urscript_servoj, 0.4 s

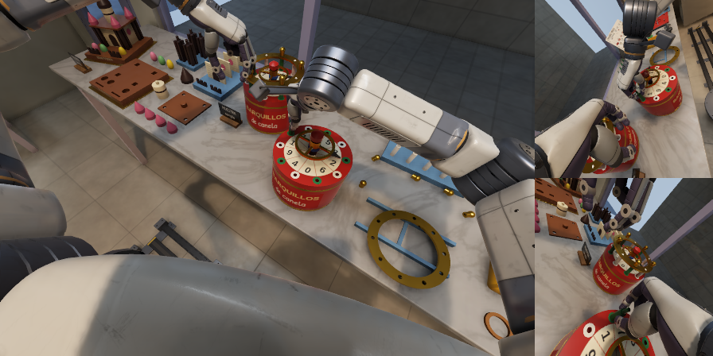R joints 75 15 -71 107 42 -90 62, 529 63 179, 7 3 -100, 94 34 7, 2, tips 15 35 124, 16 59 125, 7 45 63, -10 42 56, -22 42 51. L joints 112 55 -101 92 126 -69 -42, 546 218 275, 0 1 -100, -26 96 1, 33, tips 15 -22 125, 24 -71 126, 6 -71 125, -10 -40 66, -21 -39 60. Torso joints 631. Camera 117 18 549, 53 14 -84, 26 -97 0
servoj([1.3041, 0.2656, -1.2419, 1.8705, 0.7374, -1.5683, 1.0773]) # right
rq_move(249) # right
set_thumb([0.015, 0.035, 0.124]) # right
set_index([0.016, 0.059, 0.125]) # right
set_middle([0.007, 0.045, 0.063]) # right
set_ring([-0.010, 0.042, 0.056]) # right
set_little([-0.022, 0.042, 0.051]) # right
servoj([1.9539, 0.9641, -1.7567, 1.6037, 2.2018, -1.1962, -0.7259]) # left
rq_move(166) # left
set_thumb([0.015, -0.022, 0.125]) # left
set_index([0.024, -0.071, 0.126]) # left
set_middle([0.006, -0.071, 0.125]) # left
set_ring([-0.010, -0.040, 0.066]) # left
set_little([-0.021, -0.039, 0.060]) # left
set_torso([0.631])

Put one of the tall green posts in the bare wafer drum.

servoj([1.3455, 0.2688, -1.2256, 1.8688, 0.7822, -1.5841, 1.0724]) # right
rq_move(232) # right
set_thumb([0.015, 0.030, 0.124]) # right
set_index([0.015, 0.063, 0.125]) # right
set_ring([-0.011, 0.042, 0.056]) # right
servoj([1.9527, 0.9648, -1.7572, 1.6049, 2.2011, -1.1945, -0.7263]) # left
set_thumb([0.015, -0.023, 0.125]) # left
set_middle([0.006, -0.071, 0.126]) # left
set_little([-0.021, -0.039, 0.059]) # left
set_torso([0.632])
